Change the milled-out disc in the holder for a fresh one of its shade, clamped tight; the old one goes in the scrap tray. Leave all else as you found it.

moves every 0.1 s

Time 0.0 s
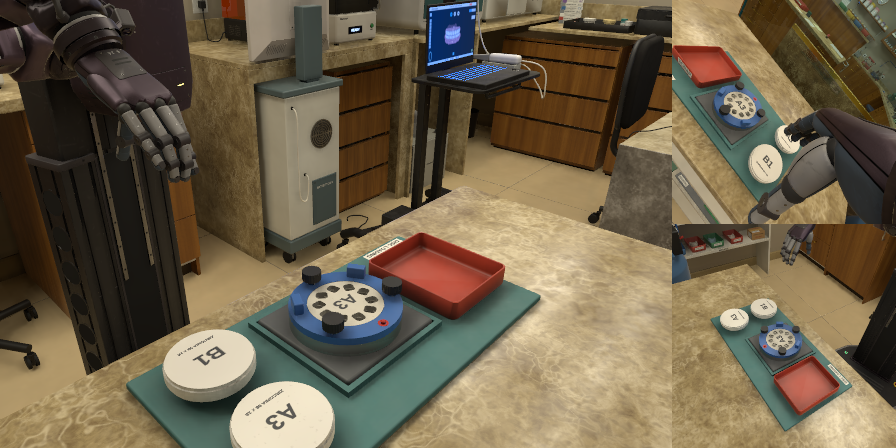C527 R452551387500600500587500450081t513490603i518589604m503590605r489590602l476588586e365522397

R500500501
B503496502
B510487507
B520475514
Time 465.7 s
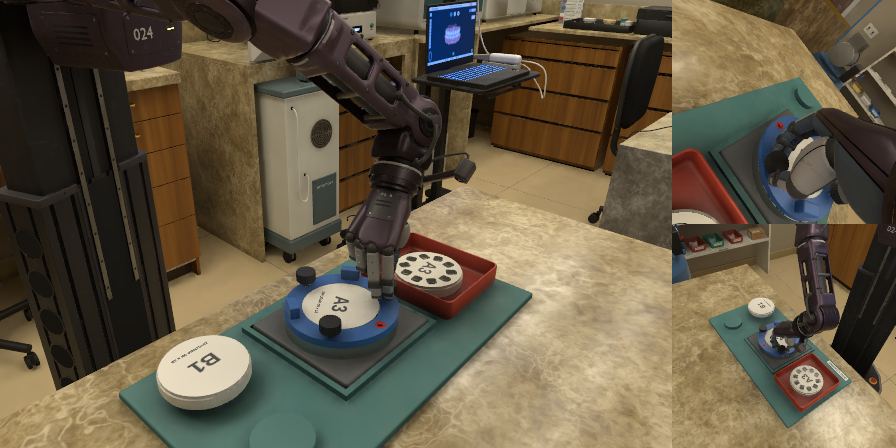C527 R516592388500600501449501414015t508525604i522552605m510553604r492535548l482534543e474508394

R502498500500533500500t511539478i495483492m495483491
R501498500500513499500t514537480i496484493m495483492r500501499
Rt514536481
Rt514536481
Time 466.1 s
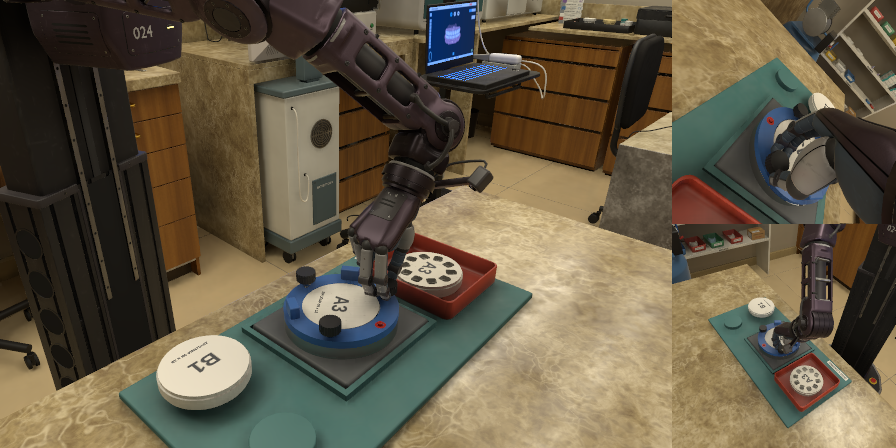C527 R516592388501600502433502425015t509525604i522552605m508553604r492536547l482535543e477509401

Rm496483492
Rt507520493i497491497m498491496
R501498499t499500500i500499500m501500500
Rt499498500i500501500m503503500
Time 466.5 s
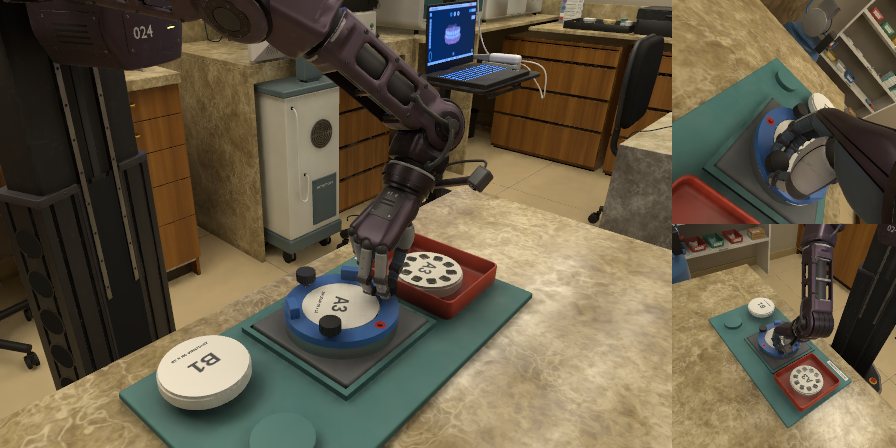C527 R516592388500600502433501425018t509523604i523553605m507554605r492536547l482535543e477509401

Rt499496500i500503500m502505500
Rt501491500i500509500m501509500r500500501l500500501
Rt503492500i499508500m499509500r500497503l501498504
Rt503496500i498505500m498504500r500498505l500499503
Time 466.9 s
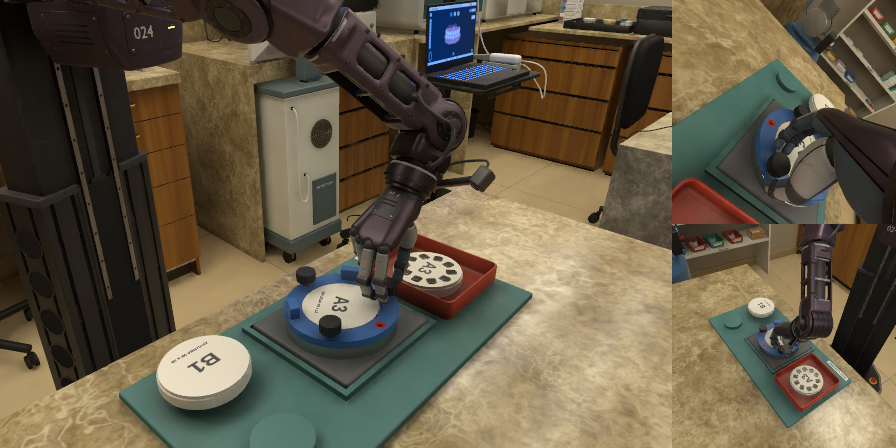C527 R517592387501600501433502426035t510515604i522561605m508563605r492534549l482534545e477509401

Rt503500500m497500500r500499503l501498504
R499500501500488500500t502502500r500500502l500499503
R499500501500467500500i499500500r500500502l500499503e495485484
R499499500500451500500e488483472
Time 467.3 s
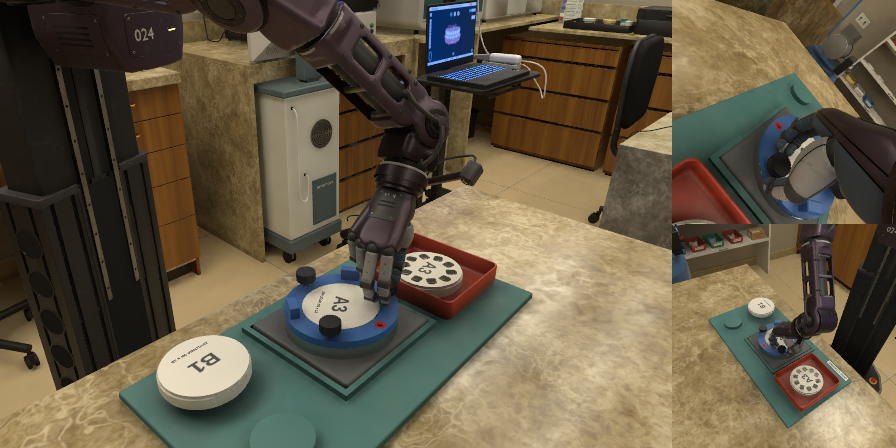C527 R516592387500600501459501409033t513516604i520562605m505562605r492534552l482533549e476506398

R500498501500445500500r500500502e484488465
R500498502500445500500r500500502l501500501
R500500503500444500500
R500500502500444500500r500500502
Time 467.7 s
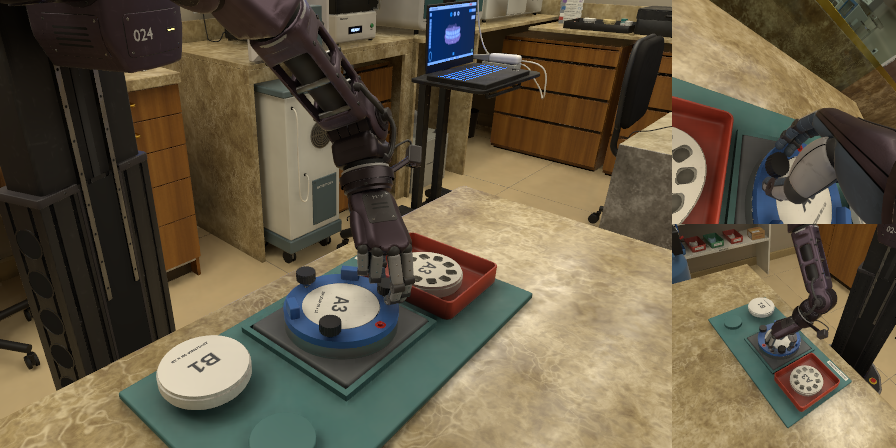C527 R517592387498600501538502408033t513517604i520562605m505562605r492534554l482533550e469500385

R500500502500445499500
R500499501500445499500
R499499501500445500500
R499499500500445500500
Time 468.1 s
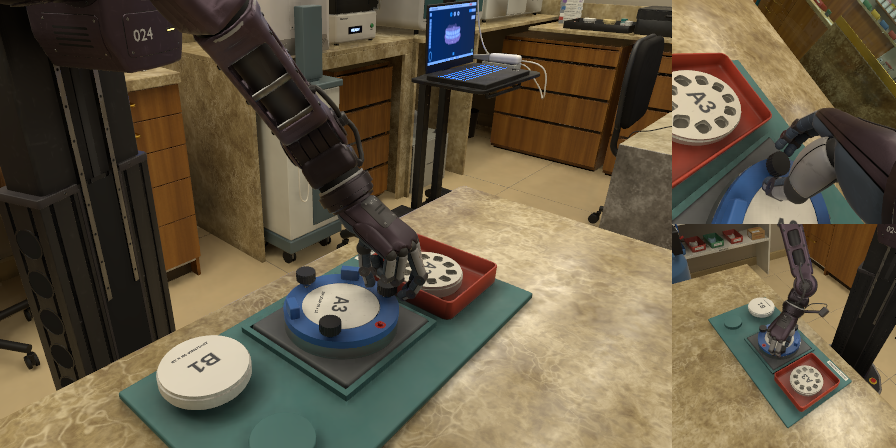C527 R516592388498600500593502463033t513517604i520562605m505562605r492534556l482533550e460496374

R499500500500444500500
R500499500500456500500e473516477
R501499499500478499500
hold
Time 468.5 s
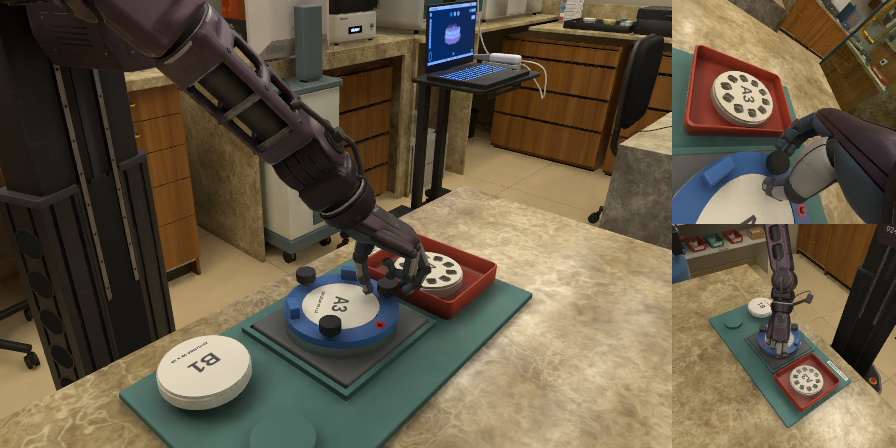C527 R516592387499600499599501512033t513517604i520562605m505562605r492534556l482533550e451500367

hold
hold
hold
Rt500505500i500495500m500495500
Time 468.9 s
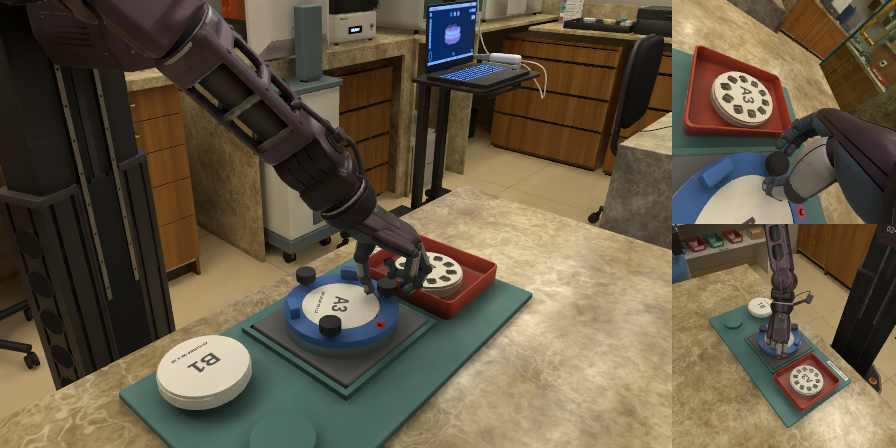C527 R517592387499600499599501512033t513517604i520562605m505562605r492534556l482533550e451500367

Rt500511500i500489500m500489500
Rt500511500i500489500m500489500
Rt500505499i500498499m500498499
Rt503524491i498490496m499493496r500500498l500500498
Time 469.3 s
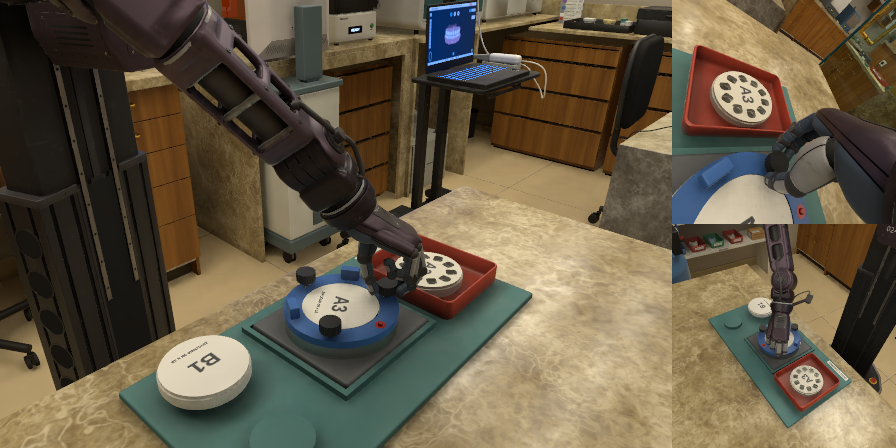C527 R517592387499600499599501512020t513523605i520555605m505554605r492534556l482533550e451500366

Rt506541476i497480490m499484490
R500499501500504500500t508546468i496475488m499479488r500500497e495506496
R501499502500523500500i495475488l501500498
R501499502500544500500t508545467i493473487m499478488r500500498
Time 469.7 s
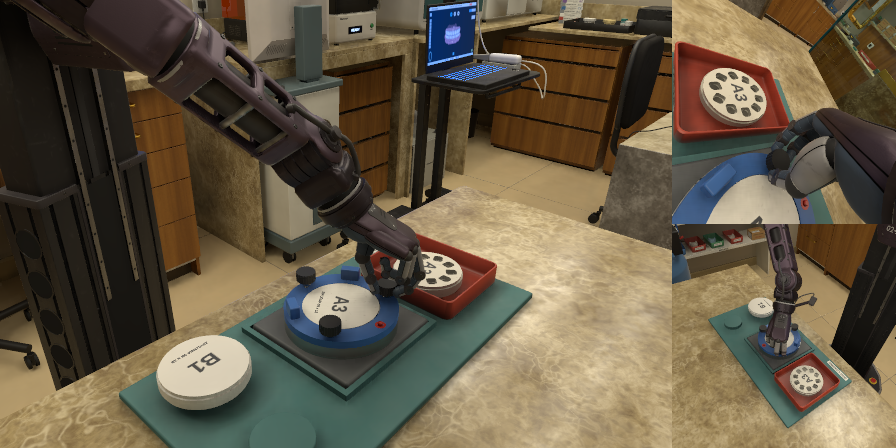C527 R516592387498600500600502491014t511527603i522554604m504552603r492534553l483533547e449503365

R501498501500555500500t510545467r500500498l501500498
R502498501500554499500r500500498l500500498
R502499501499535499500r500500498
Rt510544469i494474487m500480489r500500498l500500498
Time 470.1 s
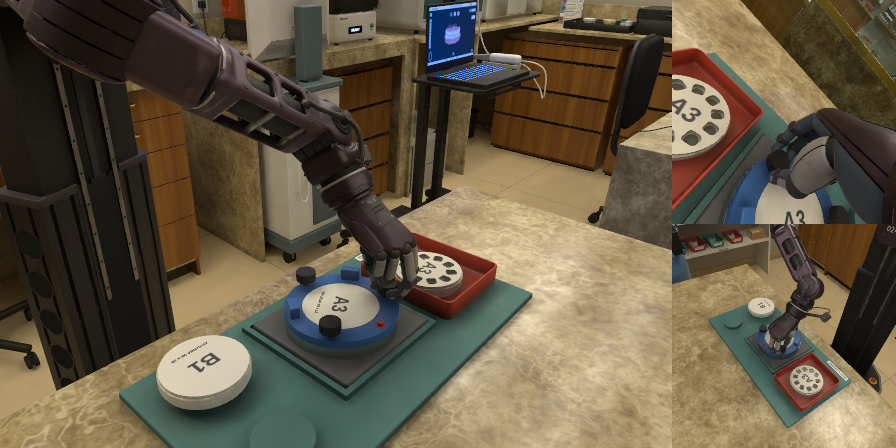C527 R516592388499600500577501436014t510526603i522553605m504552603r492534550l483533545e451513368

R501498500500503500500t510542472i494476489m500481490r500500498
Rt510541474i495477489m500482491l500501499
Rt510539476i495477490m500483492r499501499l500501499
R502499500500513500500t510538477i495478490m500484492
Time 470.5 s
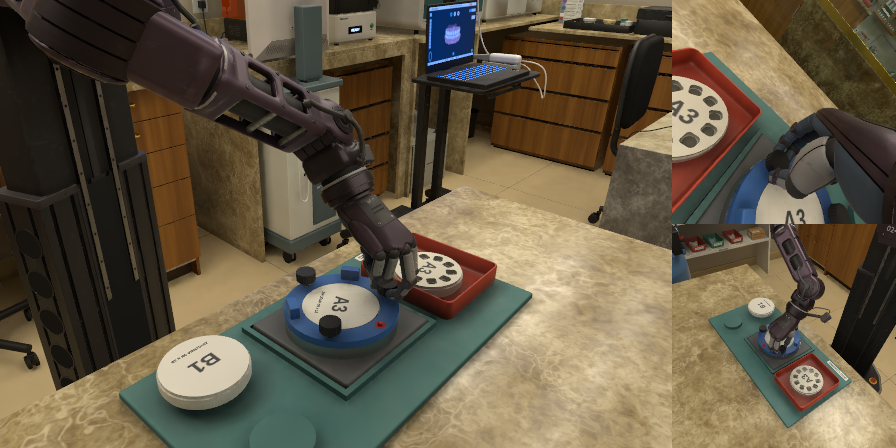C527 R516592387499600501575502434015t512525604i518555605m505552604r492534548l482534544e451513368

R502499500500534500500t509538478r500501499l500501499e519503516
R501499501500550500500m501486493r500501499e533495528
R502499501499557500500m503489494e542487539
R502499501499546500500t508537479m502489495r500501499e532487533
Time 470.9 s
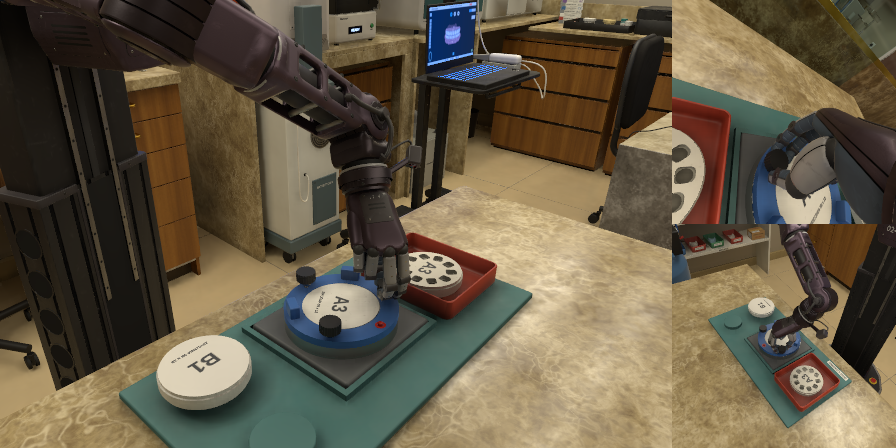C527 R516592388499600502516502401014t510526603i522554605m505551603r492535547l482535543e463511378

R503499500499524500500t509536480i495479491l500501500
Rr500501499
Rt511535481
Rt512534482m501489494
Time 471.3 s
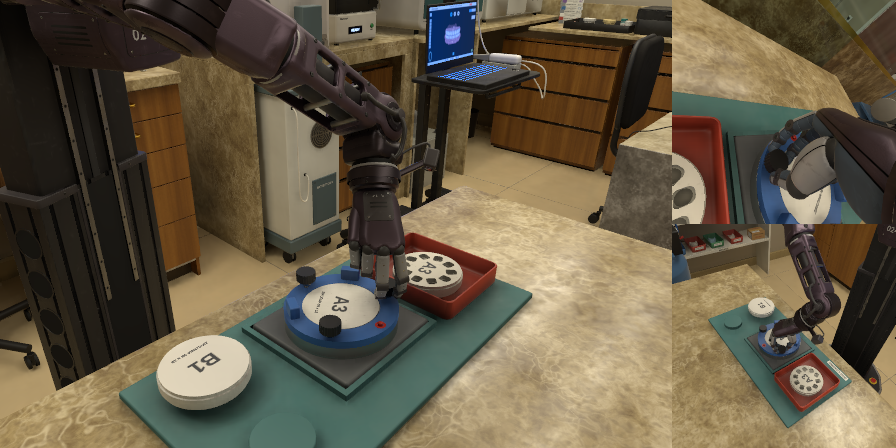C527 R516592388499600502504502400012t509526603i526551604m504550604r492536547l482535543e467510383

R503499500500504500500t512531485i491482492m501490496e502497503
R502499500500522500500t512530485m500491496e513495517
R502499500499541500500t512530486m499492496e522492533
R502500499499552500500t512530486i493482492
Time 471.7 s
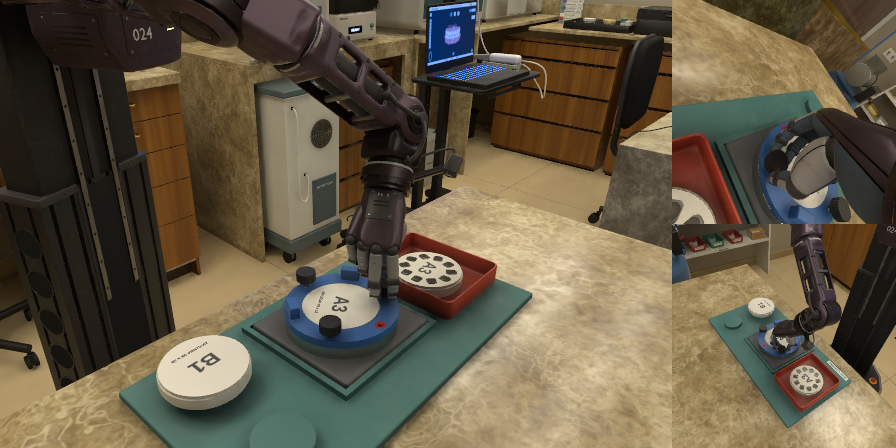C527 R516592388499600502466501406014t509525604i523552605m504551604r492536547l482535543e472508389

R501499499499550500500t513533483i493481491m500490496
R502499499500532499500t514536480i494479490m500489495
R502499499500513499500t514540476m500487494
Rt514544469i501474488m500483491
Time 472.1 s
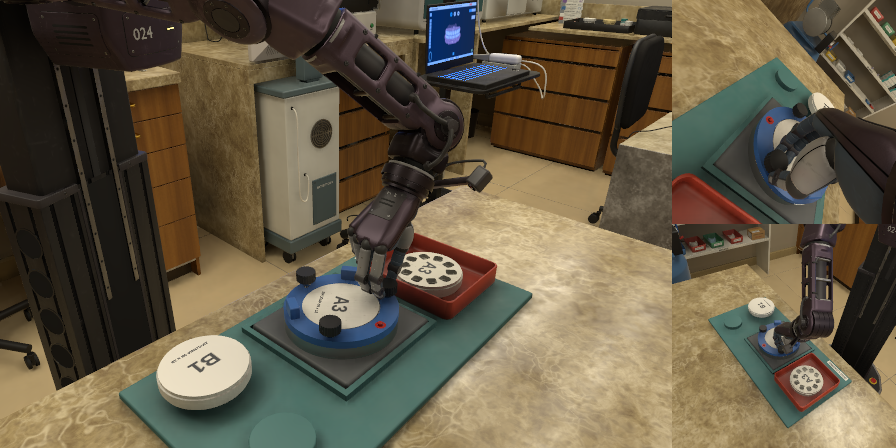C527 R516592388500600502433502426015t510525604i517555605m504550603r492536547l482535543e477509400

Rt514546466i499472486m500482490
Rm500483491
Rt508526488i498484494m501493496
Rt500499500i499499500m501502500
Rt499497500i499502500m500504500
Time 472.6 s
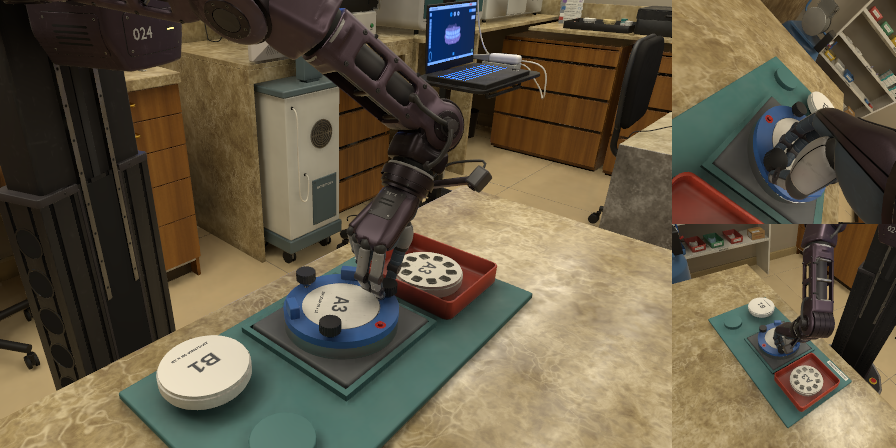C527 R516592388500600502433501426014t510525603i518556605m504549603r492536547l482535543e477509401

Rt500495500i499503500m500505500
Rt501491500i500508500m500510501r500500501l500500501
Rt503492500i501507500m501511501r500498505l500498504
Rt503495501i502502500m502510501r500499504l500499503
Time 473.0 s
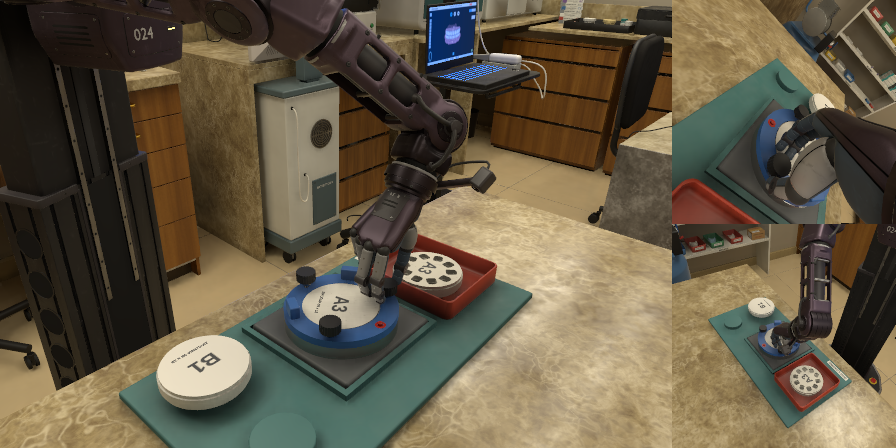C527 R517592387500600502433502426031t511517604i518563605m504559604r492535548l482535544e477509400

Rt502499501m501504501r500498504l501498504
R499499502499488500500t501502501m501500501r500499504l501499503
R499499501499468500500r500499504e495481487
R499499500500453500500r500500503e489484473
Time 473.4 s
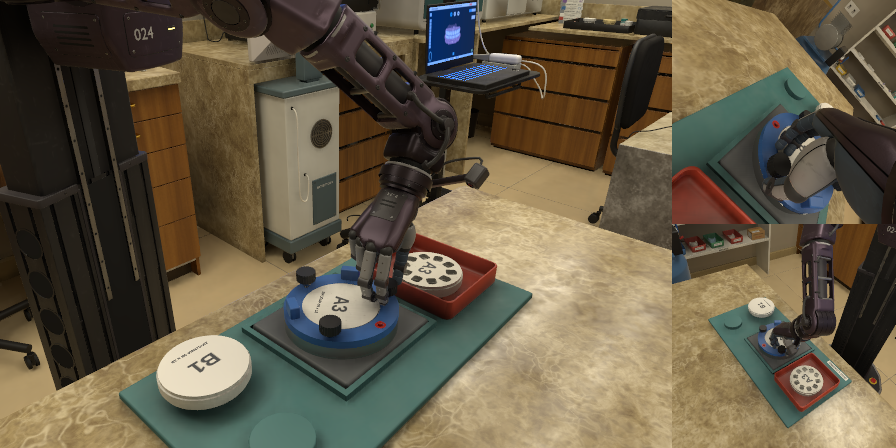C527 R517592387500600501450501414033t512516605i520561605m506563605r492533554l482533548e477506398

R499499501501448500500m500499500l500500502e482488465
R500499502501448500500e480491466
R500500502500447500500l500500501
R500499502500447499500
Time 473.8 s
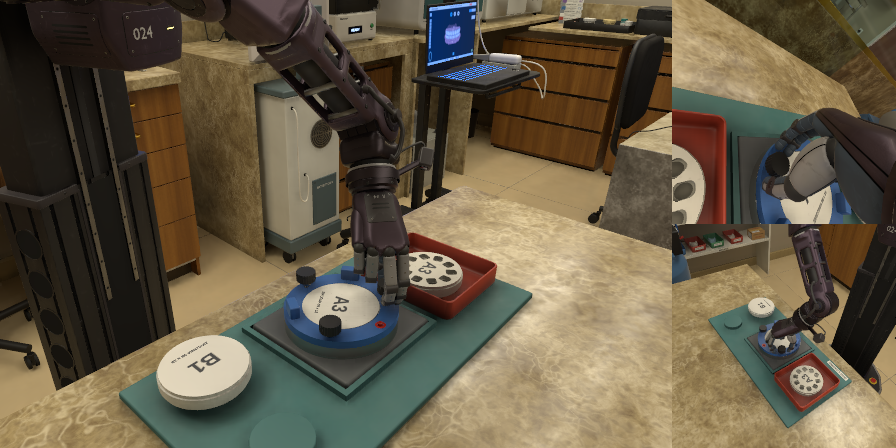C527 R516592387498600501523502403032t513517605i520561605m506562605r492534555l482533550e469501385

R500499502500447499500
R500499502500448500500
R500499501500448500500
R500499500500459499500
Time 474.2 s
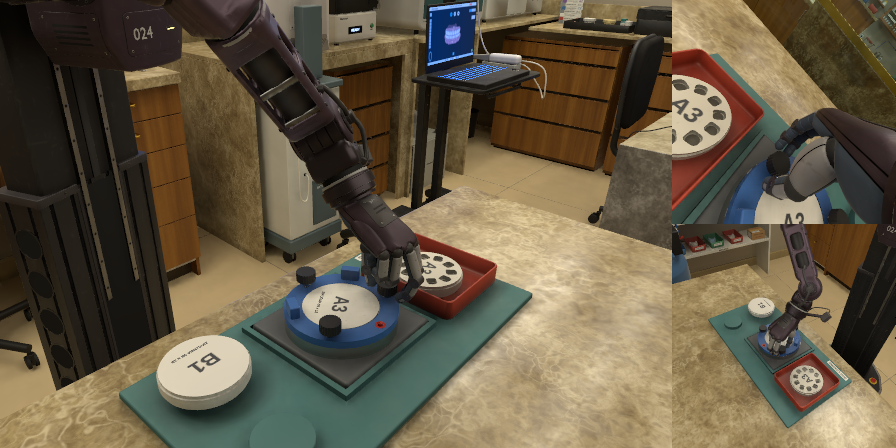C527 R516592388498600500584502446032t513517605i520561605m506562605r492534555l482533550e460497375

R500499499500479499500
R500499500
hold
hold
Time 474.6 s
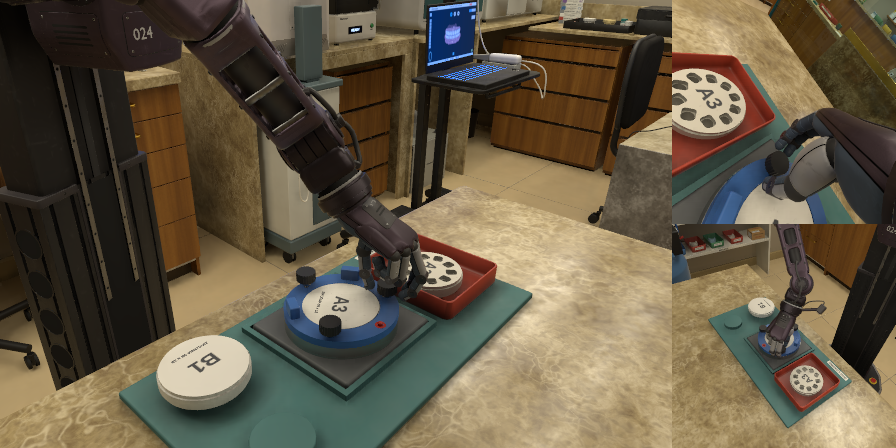C527 R517592387499600500593501463032t513517605i520561605m506562605r492534555l482533550e458497372

hold
hold
hold
Rt500507500i500494500m500494500
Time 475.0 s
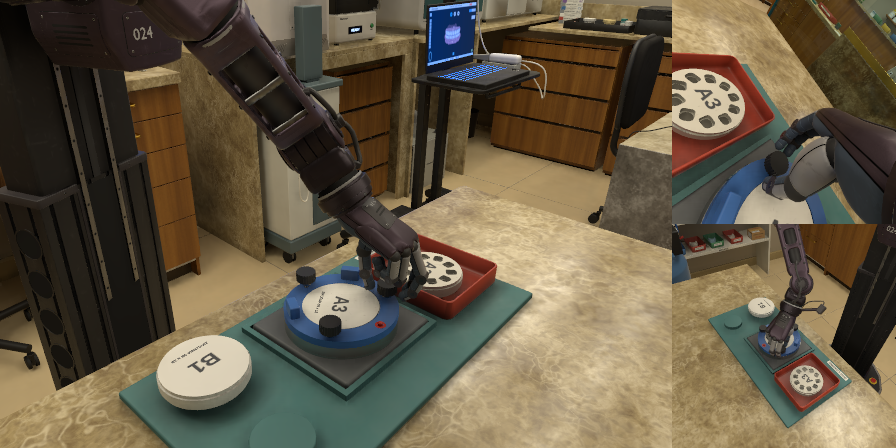C527 R517592387499600500593501463032t513517605i520561605m506561605r492534555l482533550e458497372

Rt500507499m500495499
Rt502523493i499489497m499489496r500500498l500500498e497504497
Rt500500499i500495500m500495500r499500500l500499500
R500499501t500498500i500501500
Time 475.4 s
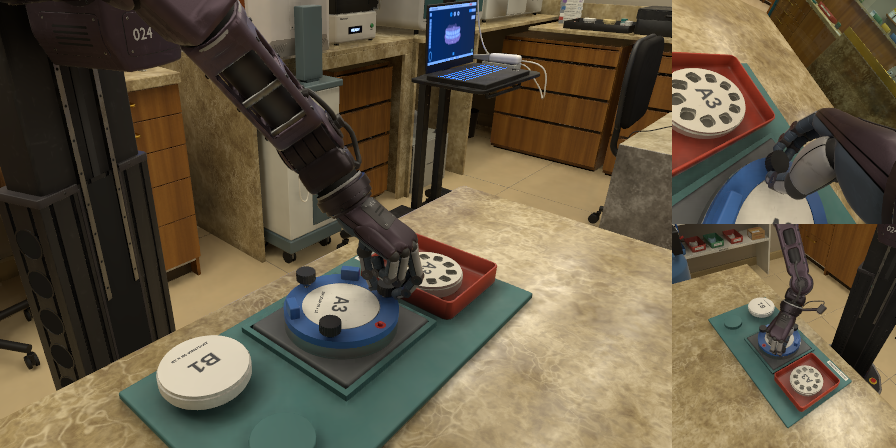C527 R516592387499600500593501462020t513522604i520555605m505554605r492533555l482532549e457498371

Rt501515496i499493498m500496499l501500500
Rt505537483i498483494m499487493r500501498l501501498
Rt508549466i497475488m499479486r501500497l501500498
R501499501500504500500m499479487l501500498
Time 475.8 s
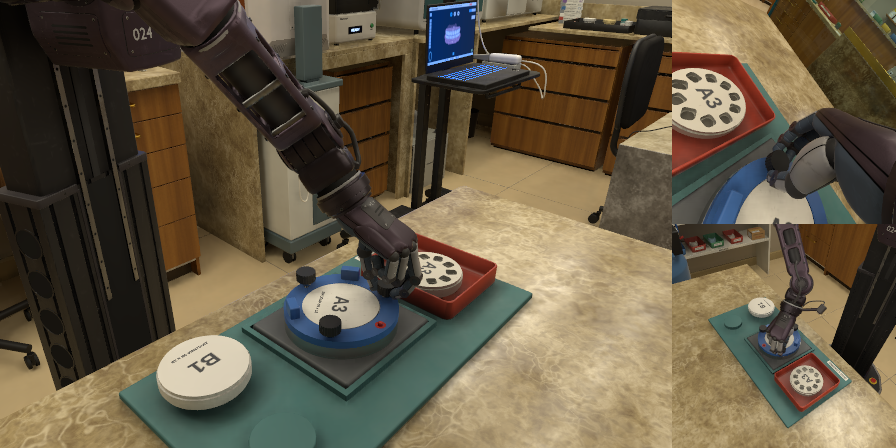C527 R516592387499600500593502462015t512525604i520555605m504552603r492534553l483533548e457498371

R502499501500523500500t509547466i496473487m500478487r500500498l500500498e500515499
R502499501500544500500r500500498l500500498
R501499500500555500500r500500498l500500498
R500499500499554500500r500500498l500500498
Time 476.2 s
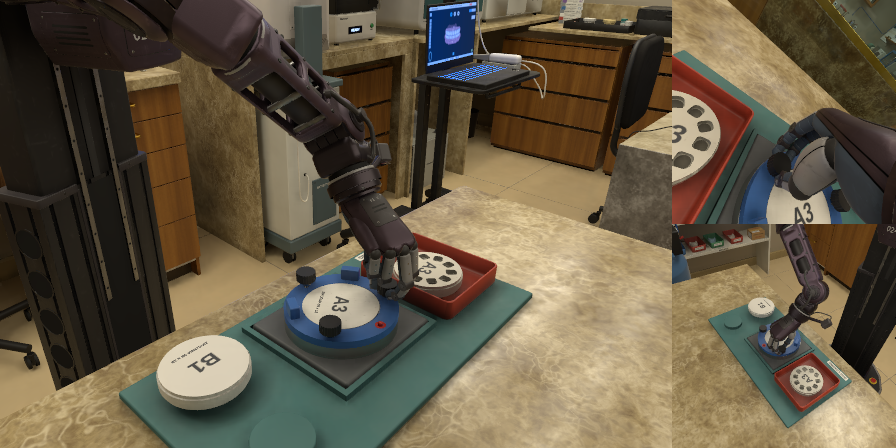C527 R517592388499600502554502416012t501527602i520550604m504552604r492533551l482533546e460505374

R499499500499535500500t519544470i497479490m500479488r500500498
Rt522541473i497483491m500480489r500500498l500501498
R497498500500503501500t524539476i497485493m500481490r500501498
Rt524538478i498486493m499482490
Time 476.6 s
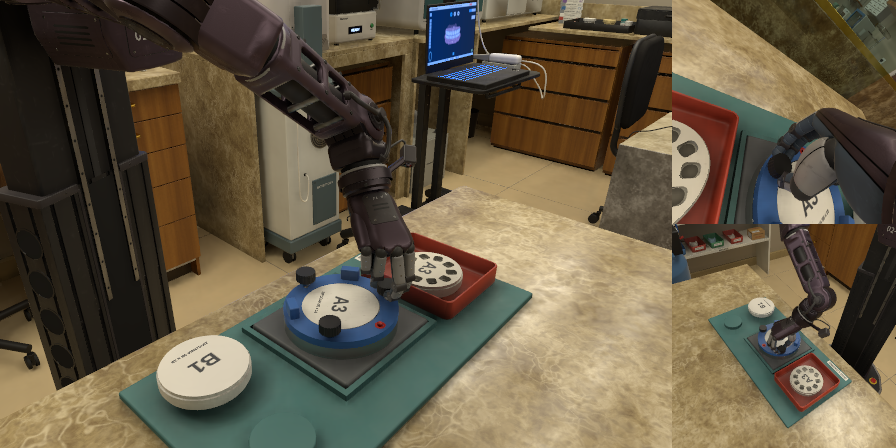C527 R517592387499600501535501406012t500527602i518550604m504552604r492534548l482534544e464508378

Rt524537479m499483491l500501499
R498499501t523537479i498485493m501484492r499501499
Rt511520493i497491497m503493497
Rt496499500i498497500m502502501r500499500l500499501
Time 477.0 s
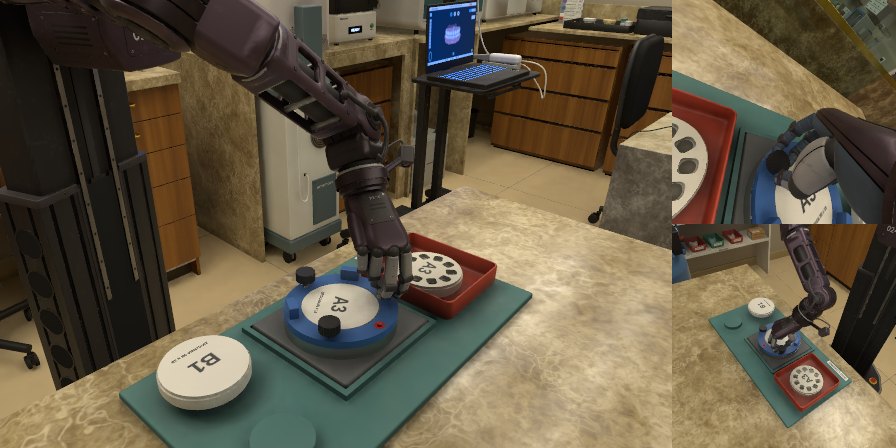C527 R516592387499600501535502406012t505527603i521554605m502550603r491535547l482535543e463508378

Rt496497500i499499500m501505501r501499501
Rt497495499i498501499m500506500
Rt502489500i499508500m500512501r500500502l500500501
Rt508489501i499511500m502510501r500500503l500500503
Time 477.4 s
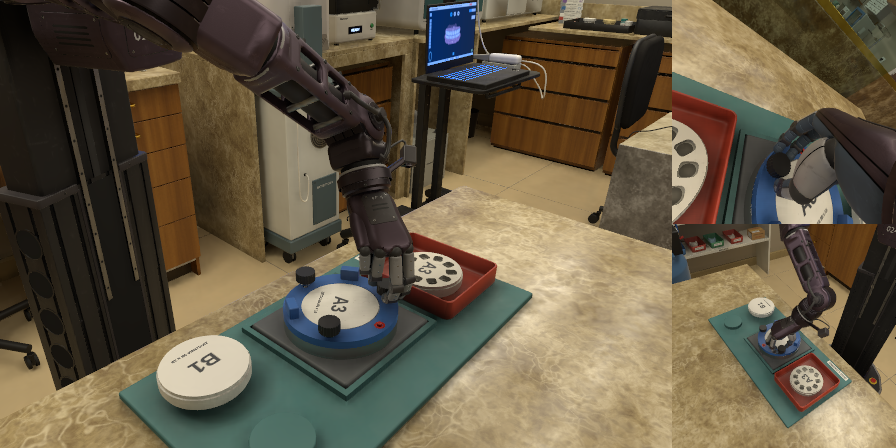C527 R517592387499600501535502406027t503519603i520558605m502559604r492534549l482534544e463508378

Rt509494501i500508500m502504501r500499503
Rt507500501i500502500m502500501r500500505l501498503
R500499501500487500500t504502501l501499503
R500499501500466500500l500500503e482498481
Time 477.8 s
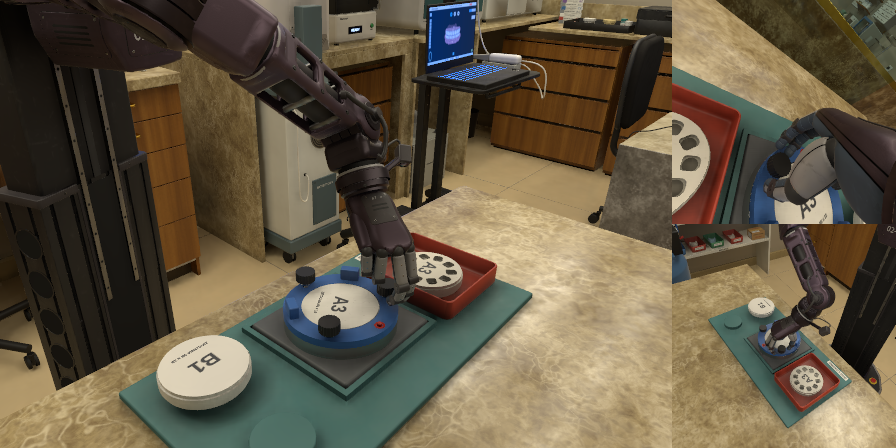C527 R517592388498600501547502412033t511516604i520562605m505561605r492534554l482532548e463507377

R499499501500450500500m501500500l500501502e466505469
R499499501500444499500t501501500r499500501e461508468
R499499500500455499500
R499499501500477499500
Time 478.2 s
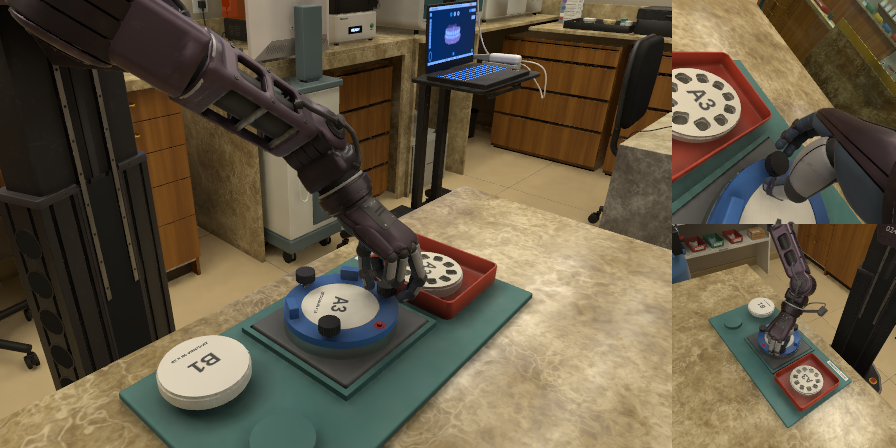C527 R516592387498600500591501460032t512517604i520562605m505561605r491534555l482533550e450509366

hold
R500499502500499500500
hold
hold
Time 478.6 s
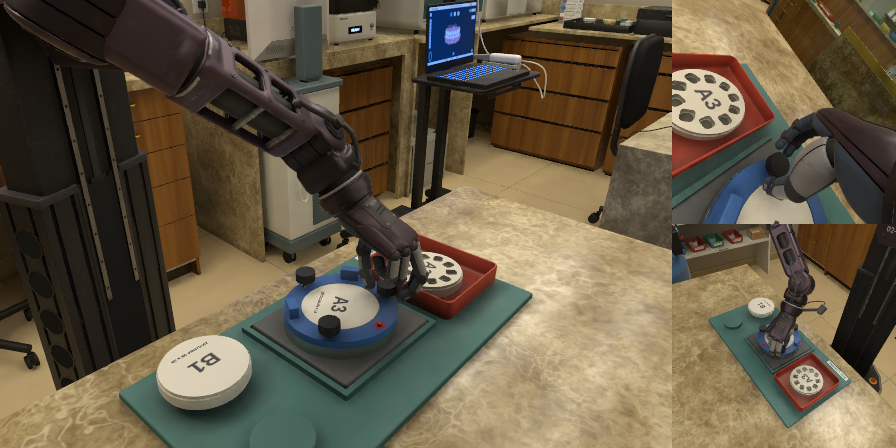C527 R517592387498600500592501462032t512517604i520562605m506561605r491534555l482533550e449508366

Rt500506500i500495500m500494500
R499500501t500512500i500489500m500488500
Ri500489500
R500500501500504500500t500499500i500496500m500494500
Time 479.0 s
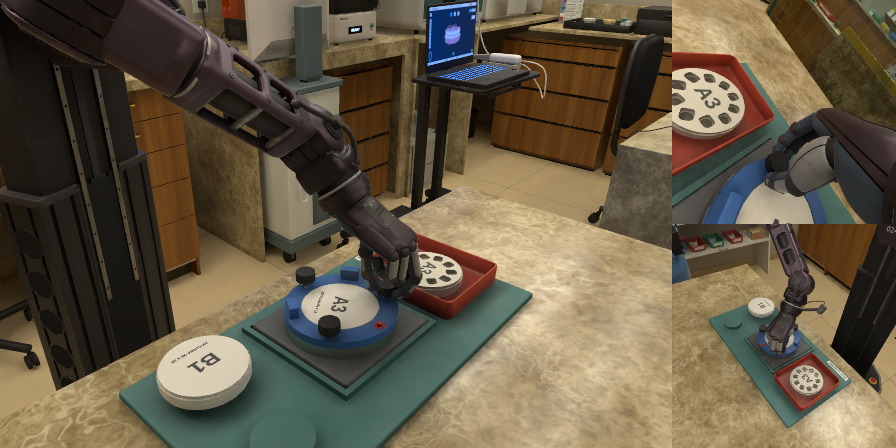C527 R516592387499600500592501461019t512522605i520554606m506554606r491534555l482533550e449508366

R500500500500522500500t501511497i499496499m499495498
R500500501500543500500t504532486i498487495m499485492r500500498l500500498
R500500502500553500500t508547470i497478489m498478486e525514522
R500500502500552500500t511549464i496475487m498476484r500500497l501500498e529505526
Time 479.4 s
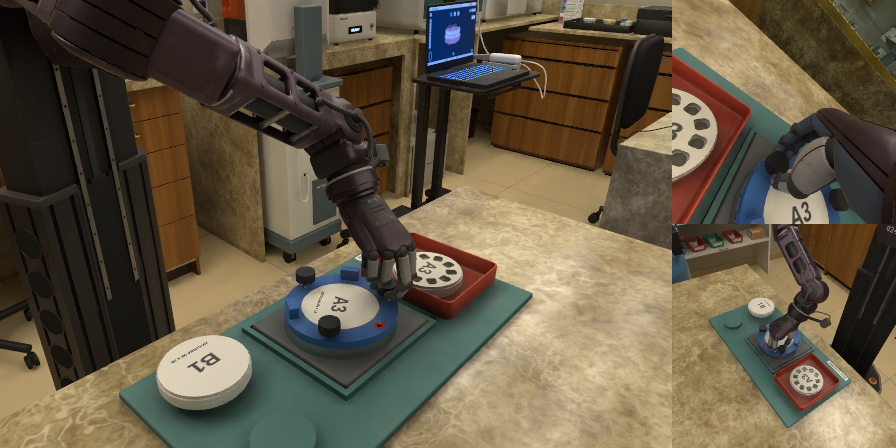C527 R516592387499600502554502416014t505525603i517553605m506551605r491534554l482533548e455513371

R500499502499533500500t514548465i497474487m498475484l501501498
R500498502499513500500t518547466i500473487r500500498
Rt519545467i497475487m498476485r500500498l500500498
Rt515531479i496477489m499483490r500500498l500500498
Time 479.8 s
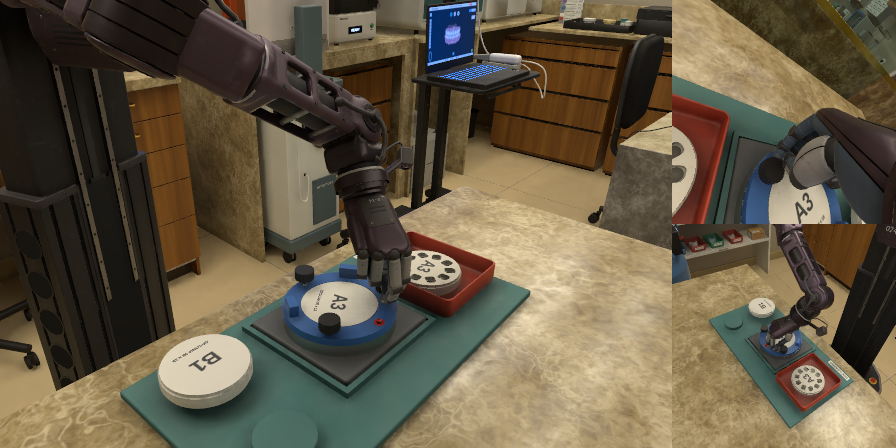C527 R516593386499600501536501407000t511552592i518542601m505549604r491534551l482534546e460513375

Rt507514492i498488494m499479489r500500498
Rt501469513i502518505m500510501r500500502l500499502
Rt500464513i502527504m501514501r500500503
Rt498463512i498530503
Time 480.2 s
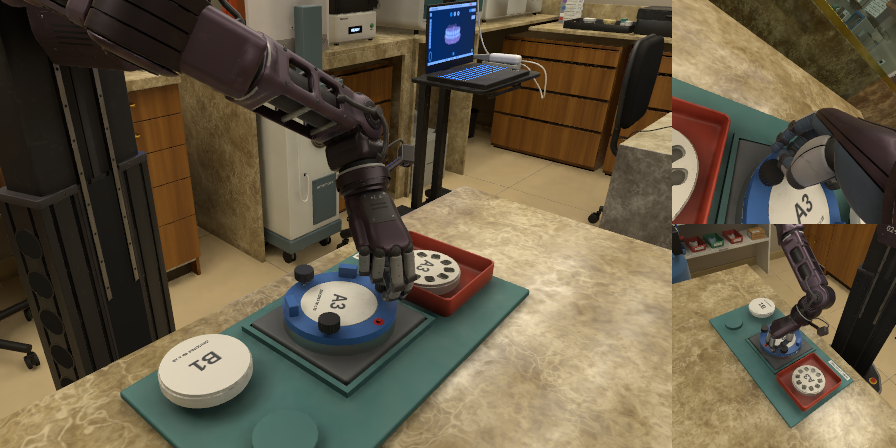C527 R517592386499600501536501407002t514545596i522561606m505557605r492533552l482533547e460513375

Rt498465508i497511500r500500502l500500501
Rt498461508i498498500m500503500r500500502l501500501
Rt498457507i499493500l501500501
Rt498453506l501500501
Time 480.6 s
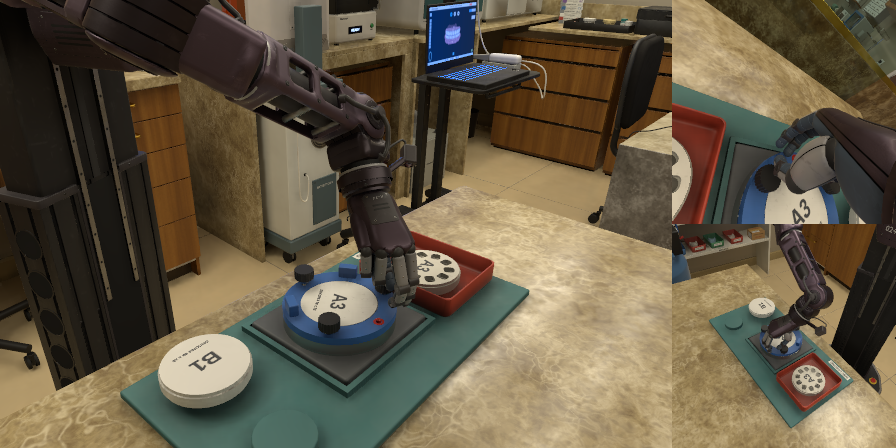C527 R517591385500600500535501406012t514538598i520564606m505562605r492533554l482533549e460512375

Rt499451504r500500501l500500501
Rt499453502l500500501
Rt500458499
hold
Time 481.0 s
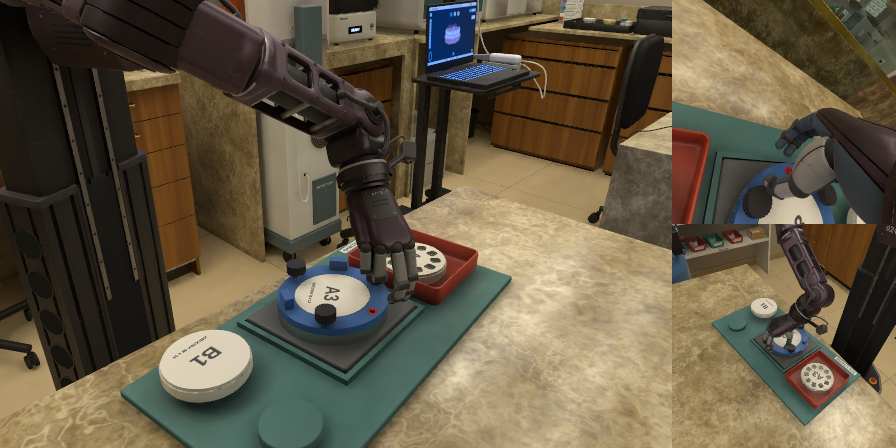C527 R517590385500600501535501407032t514518604i520563606m505562605r492533555l482533550e460512375

Rt502468498
Rt501472497
Rt502477497
Rt502481497
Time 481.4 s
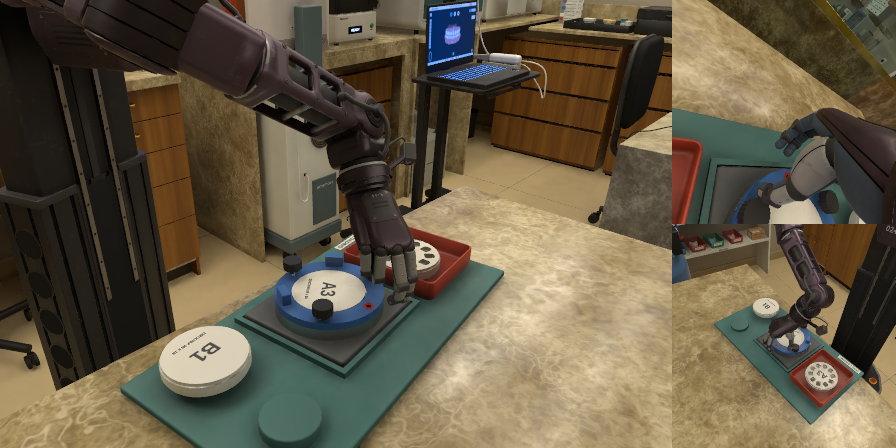C527 R517591386499600502536502407041t515509605i520563606m505562605r492533555l482533550e460512375

Rt501485498
Rt502490498
Rt502495498
Rt502497498
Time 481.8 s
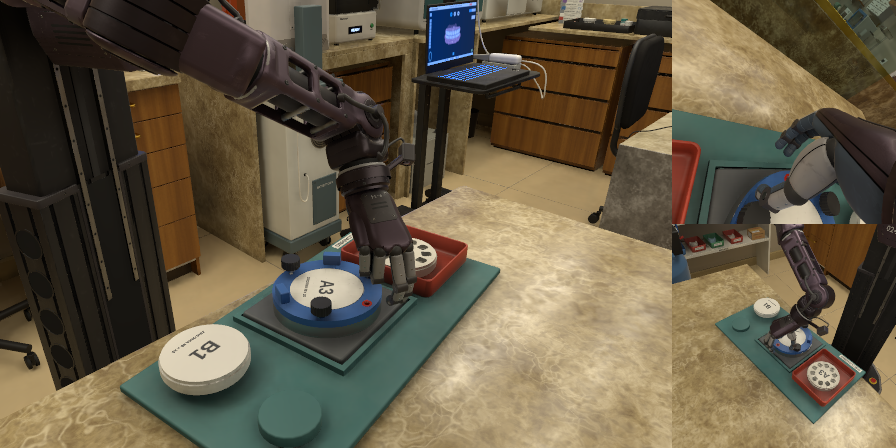C527 R516591387499600502536502407042t516508603i520563606m505562605r492533555l482533550e460513375

Rt502498499
Rt500498499
Rt499498500
Rt498499500
Rt498500500
